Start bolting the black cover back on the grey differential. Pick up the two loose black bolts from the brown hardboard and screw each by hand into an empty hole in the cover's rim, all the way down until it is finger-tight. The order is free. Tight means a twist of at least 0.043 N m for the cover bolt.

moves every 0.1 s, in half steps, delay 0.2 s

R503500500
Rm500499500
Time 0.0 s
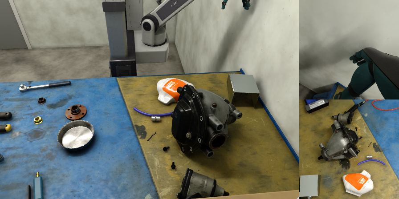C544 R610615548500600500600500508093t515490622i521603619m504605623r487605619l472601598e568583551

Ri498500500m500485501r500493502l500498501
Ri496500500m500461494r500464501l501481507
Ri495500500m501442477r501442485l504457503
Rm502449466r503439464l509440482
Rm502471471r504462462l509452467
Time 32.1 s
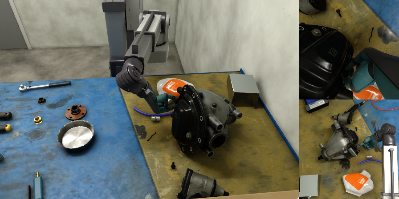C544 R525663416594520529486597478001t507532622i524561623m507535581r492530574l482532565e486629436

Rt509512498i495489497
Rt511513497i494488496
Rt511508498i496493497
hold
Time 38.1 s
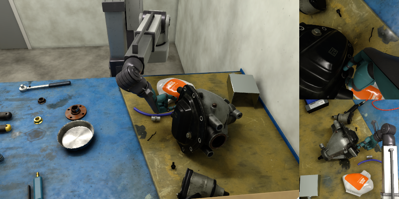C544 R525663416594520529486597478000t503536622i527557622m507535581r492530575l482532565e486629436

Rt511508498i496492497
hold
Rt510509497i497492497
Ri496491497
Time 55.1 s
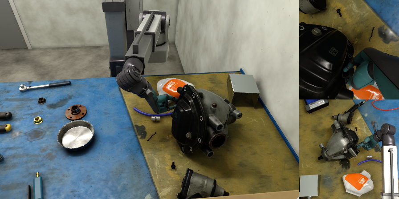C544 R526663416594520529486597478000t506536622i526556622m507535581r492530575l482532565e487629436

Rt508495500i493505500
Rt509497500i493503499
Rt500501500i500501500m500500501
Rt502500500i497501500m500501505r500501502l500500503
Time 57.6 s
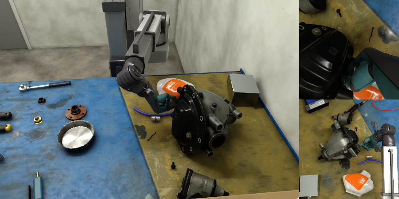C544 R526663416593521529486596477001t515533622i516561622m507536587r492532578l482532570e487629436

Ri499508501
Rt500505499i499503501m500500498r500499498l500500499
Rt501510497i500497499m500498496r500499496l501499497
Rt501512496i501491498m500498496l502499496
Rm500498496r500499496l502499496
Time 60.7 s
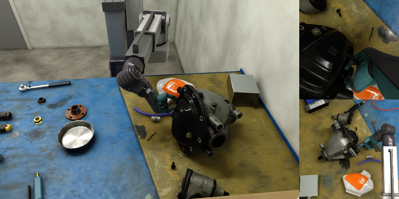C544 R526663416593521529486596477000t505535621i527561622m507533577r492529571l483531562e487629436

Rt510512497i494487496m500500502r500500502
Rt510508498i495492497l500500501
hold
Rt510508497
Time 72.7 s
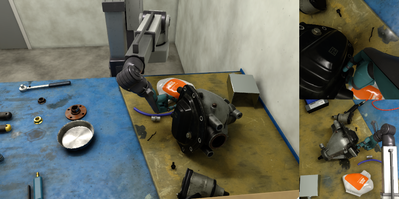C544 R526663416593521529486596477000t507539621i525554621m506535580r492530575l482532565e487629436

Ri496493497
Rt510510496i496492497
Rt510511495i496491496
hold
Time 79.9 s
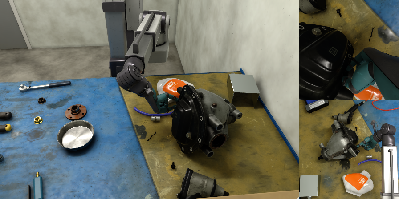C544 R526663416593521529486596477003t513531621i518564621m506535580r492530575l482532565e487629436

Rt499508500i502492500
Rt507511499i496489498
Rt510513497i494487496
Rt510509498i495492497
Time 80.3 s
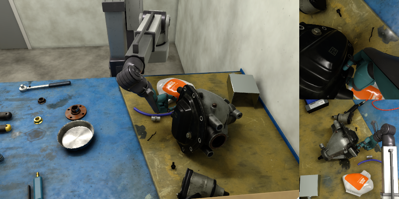C544 R526663416593521529486596477000t504538621i527556621m506535580r492530575l482532565e487629436

Rt510508498
Rt510509497
Ri497492497
Rt510510495
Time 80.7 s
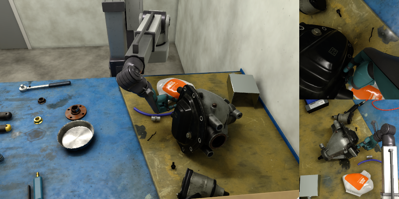C544 R525663416593521529486596477000t508538622i523555621m506535580r492530575l482532565e487629436

Rt510511495i497491497
Ri497490496
Rt510512495
hold
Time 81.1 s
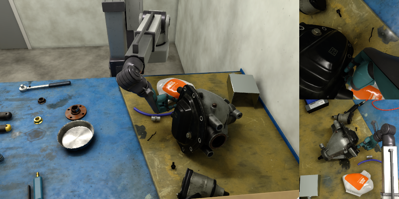C544 R525663416593521529486596477000t510537621i520556621m506535580r492530575l482532565e486629436

Rt505509496i500495498
Rt503499499i500503500
Rt503491501i499511502
Rt503490502i498512502
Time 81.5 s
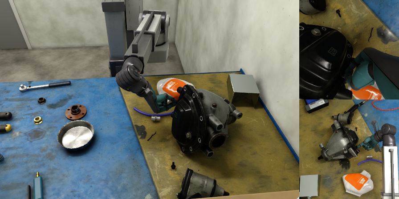C544 R525662416593521529486596477000t514541619i517552620m506535580r492530575l482532565e486629436

Rt502491502
Rt500495502
Ri500502500
Rt499500500
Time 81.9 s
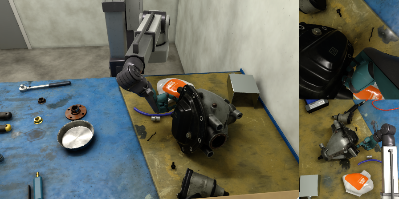C544 R526663416593521529486596477003t516531621i516564621m506535580r492530575l482532565e487629436

R501498501i500500501m500500501
Rt499500500m500501505r499501503l500500504
Rm500501506l500501506
hold
R501498501499498499500t500501500i499502500m500501502
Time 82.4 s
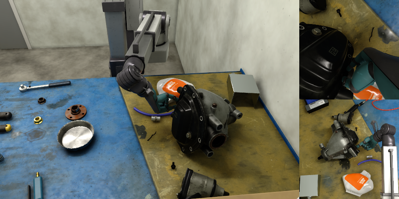C544 R526663416593521529486596477004t515531621i516564622m506535585r492531577l482532568e487629436

R497498500491494497500t500499500
R493496499484490496500i500501500
R491496497479486496500
R493496496473482496500
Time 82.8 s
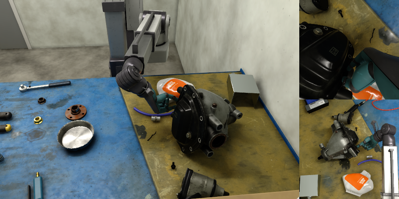C544 R525662416593521532489595471006t515530622i515566622m506536587r491531578l482532570e486629436

R493494496467480496500
R493494496467478496500
R494494497466478498500
R494494497466480498500
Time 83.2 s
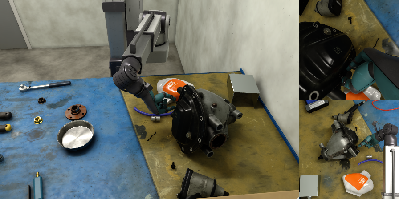C544 R522662415588526540496587451006t515530622i516565622m506536587r491531578l482532570e483629436

R496494499465480499500
R496494499465480499500
R496494499466482501500
R494494500465484502500
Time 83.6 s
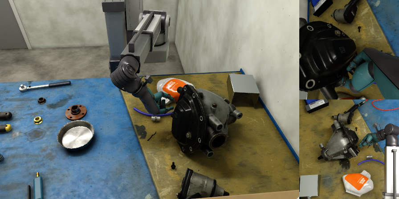C544 R521661414582536545506572431006t515530622i516565622m506536587r491531578l482532570e482628438

R496494499465484502500
R497494500465484502500
R499494501463484504500
R499494504462486502500
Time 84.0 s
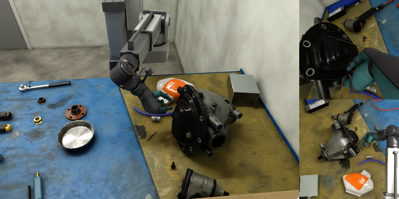C544 R519661414576548544515553416006t515530622i516565622m506536587r491531578l482532570e481627441

R500494503462486502500
R500494503462488505500
R501494504462488505500
R501494504462490505500
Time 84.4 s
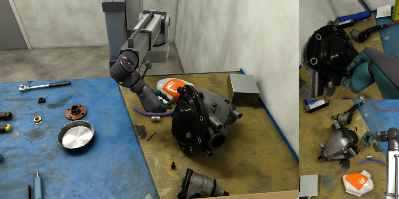C544 R519660413570562536522529407006t515530622i516565622m506536587r491531578l482532570e481627446

R501496504462490505500
R503496506462492505500
R504498507462492505500
R506498508460494504500
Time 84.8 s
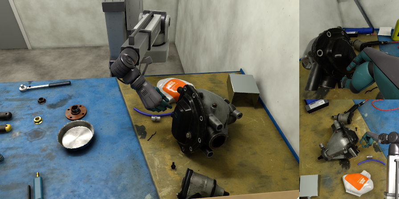C544 R518660413565572523529504404006t515530622i516565622m506536587r491531578l482532570e481628452

R507498507460494504500
R507498507460496504500
R507498507460498504500
R506500508460498504500
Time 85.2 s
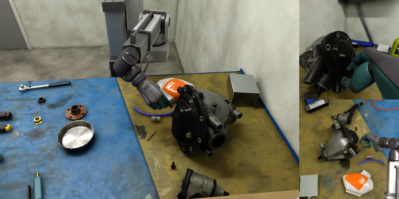C544 R519660414562578504533478408006t515530622i516565622m506536587r491531578l482532570e482632460

R507500510460498504500
R509500508460500504500
R509500508460500501500
R509502508460502501500
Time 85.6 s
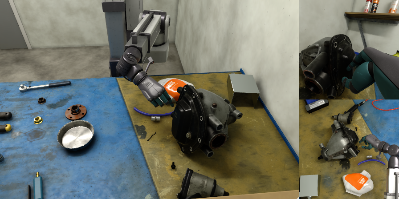C544 R520660414560578482535454418006t515530622i516565622m506536587r491531578l482532570e484637468

R510502510460502501500
R512504511460502501500
R511504508459504499500
R511504508460504498500
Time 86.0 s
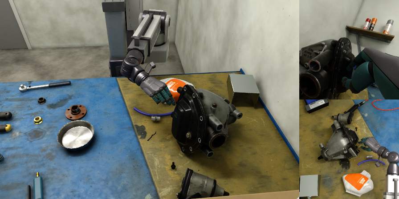C544 R521660415559570460535433434006t515530622i516565622m506536587r491532578l482532570e486645476

R511504508460506498500
R511504508460506498500
R511506508465506496500
R510506507470504496500
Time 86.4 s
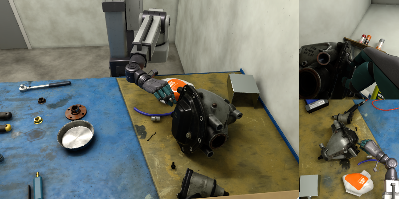C544 R523661416558555439532417455006t515530622i516565622m506536587r491532578l482532570e489655481

R507504504477504498500
R506502503484504499500
R504500501492502500500
R503498503
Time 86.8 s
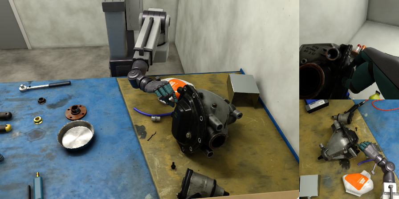C544 R524662416556543429529410468006t515530622i516565622m506536587r491532578l482532570e491662483

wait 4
R503500500
R504500501
R504500501
hold
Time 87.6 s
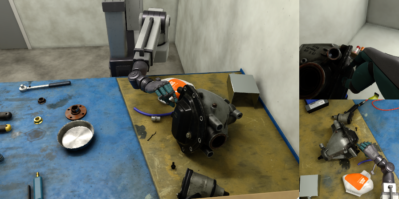C544 R525662416556542429529409470006t515530622i516565622m506536587r491532578l482532570e491662483

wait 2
R504500501
R507502501
R509502503
R509500503
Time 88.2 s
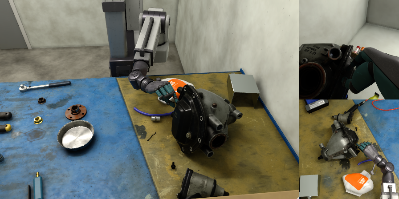C544 R525662417556542429529409470006t515530622i516565622m506536587r491532578l482532570e492663483

hold
R506498503
hold
hold
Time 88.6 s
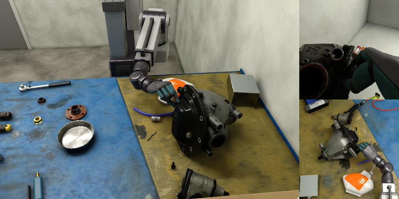C544 R526662417556542429529409470006t515530622i516565622m506536587r491531578l482532570e492663483

hold
Rt500503500i500501500
Rt500504500i500499500
Rt500504500
Rt500504500i500499500
Rt500504500i500499500
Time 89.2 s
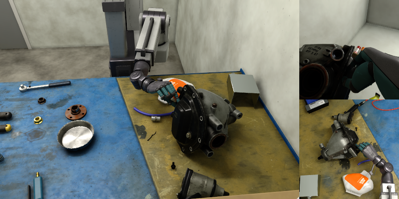C544 R527662417556542429529409470003t515532622i516565623m506536587r491532578l482532570e493663483

Rt500499500i500498500
hold
Ri500496499
Ri501495499
Ri500497499
Ri499503500
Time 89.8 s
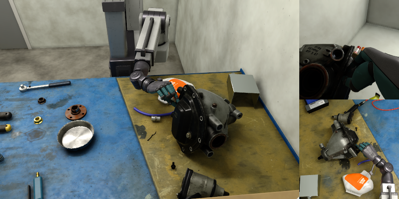C544 R527662417556542429529409470001t515533622i516560622m506536587r491532578l482532570e493663483

Rt501505499i500503501
Rt502512496i501495499m500499496r500499496l501499498
Rt502518493i502486496m500498496l501499496
Rt502519492i502484495m500498496r500499496l502499496
Rm500498496r500499496l502499496
